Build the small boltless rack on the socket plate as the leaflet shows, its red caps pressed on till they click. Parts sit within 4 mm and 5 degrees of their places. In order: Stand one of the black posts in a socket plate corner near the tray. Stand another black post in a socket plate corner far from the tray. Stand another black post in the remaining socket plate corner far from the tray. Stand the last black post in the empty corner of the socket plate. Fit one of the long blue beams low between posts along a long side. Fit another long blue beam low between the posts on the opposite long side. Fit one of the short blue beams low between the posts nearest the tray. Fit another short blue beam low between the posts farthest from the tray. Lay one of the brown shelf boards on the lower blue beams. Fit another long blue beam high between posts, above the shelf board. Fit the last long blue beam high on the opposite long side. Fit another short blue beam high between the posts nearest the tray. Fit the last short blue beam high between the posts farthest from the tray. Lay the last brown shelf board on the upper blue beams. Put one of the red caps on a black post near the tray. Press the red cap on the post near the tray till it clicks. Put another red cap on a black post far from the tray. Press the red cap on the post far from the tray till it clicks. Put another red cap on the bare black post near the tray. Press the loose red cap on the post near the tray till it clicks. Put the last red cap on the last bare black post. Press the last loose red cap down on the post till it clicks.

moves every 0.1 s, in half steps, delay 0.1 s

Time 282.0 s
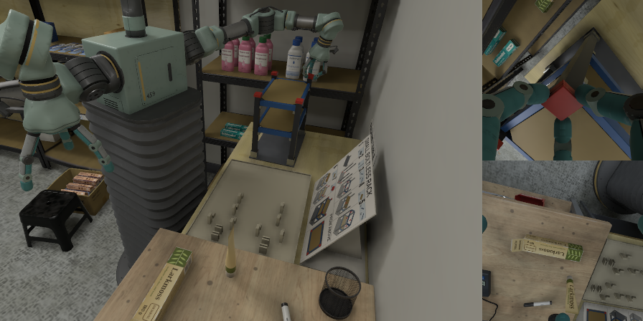C534 R415590375500600500556500583142t500418647i571541647m429541647e352563376 L584614595485597518583522449029t500522646i520489646m479488646e523560602

L490502513467500484500
L494502507475500489500
L498502501484500494500
L501500493
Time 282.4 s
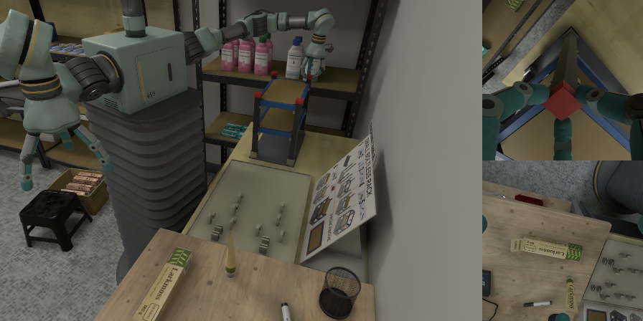C534 R415590375500600500556500583142t500418647i571541647m429541647e352563376 L583615597494600500584505447029t500522646i519489646m479488646e518564609

L502500490
L500498491
L498498496
hold
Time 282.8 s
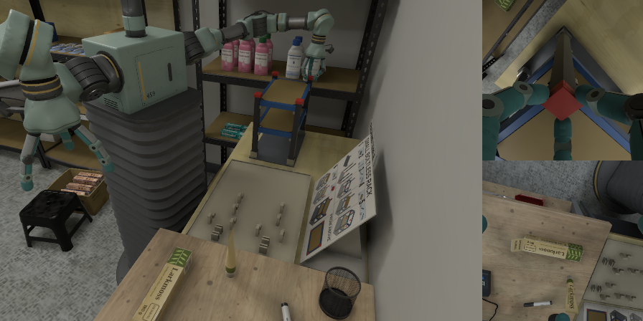C534 R415590375500600500556500583142t500418647i571541647m429541647e352563376 L584615595494600498584504446029t500522646i520489646m479488646e518564609

hold
hold
Lt500496499i492503497m509504497
Lt500499500i497501499m503501499
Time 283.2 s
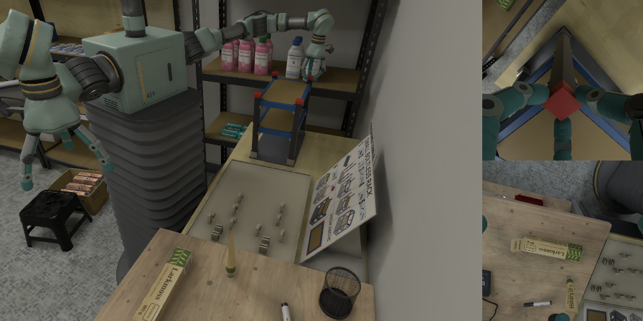C534 R415590375500600500556500583142t500418647i571541647m429541647e352563376 L584615595494600498584504446029t500522646i520488646m479488646e518564609

L497496499t500501500i501500500m499500500
Lt500502500i502499500m498499500
Lt500503500i503498500m497498500
hold
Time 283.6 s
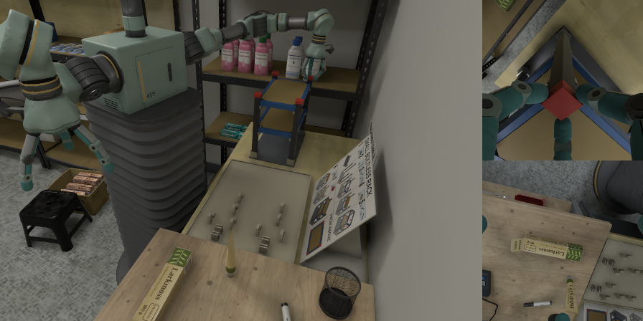C534 R415590375500600500556500583142t500418647i571541647m429541647e352563376 L584615595494600498584504446033t500524646i522488646m477487646e518564609

Lt500502500i501499500m499499500
Lt500502500i501500500
Lt500502500i501500500
L496494502t500502500
L496490502
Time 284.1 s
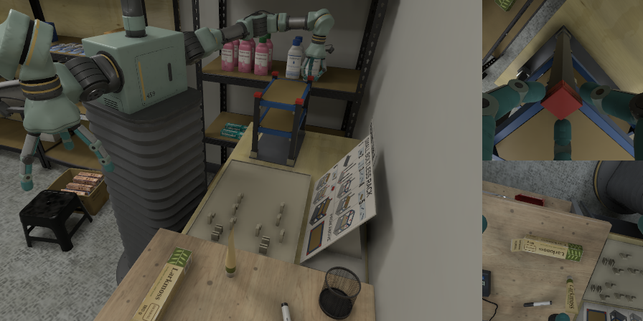C534 R415590375500600500556500583142t500418647i571541647m429541647e352563376 L584615595494600498584504446039t500527646i524486646m476486646e518564609

L496478502
L497466499501500497500t500496500i497501500m503502500
L496470502503498492500t500489500i490505500m510506500
L495484502505498487500t500489500m510506500
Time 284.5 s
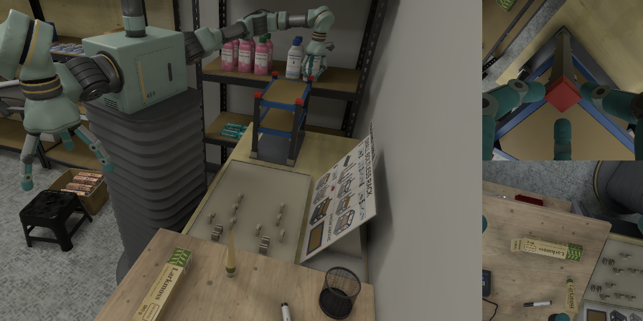C534 R415590375500600500556500583142t500418647i571541647m429541647e352563376 L584611595496600499585503447033t500524646i521487646m479488647e518563609

L495496502503498488500t500489500i490506500m510506500
Lt500498499i497502498m504502498
Lt500491496i489507494m512507494
Lt500498500i498501500m502501500
